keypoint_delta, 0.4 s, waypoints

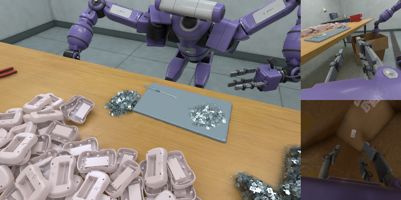R -423 746 991, -1 100 0, -79 -1 -62, 66. L 376 460 698, -98 11 -15, -16 -4 99, 44. Camera 1193, 1 63 78, 100 -2 0

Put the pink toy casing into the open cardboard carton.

R501407507502500501502501502 L500500500
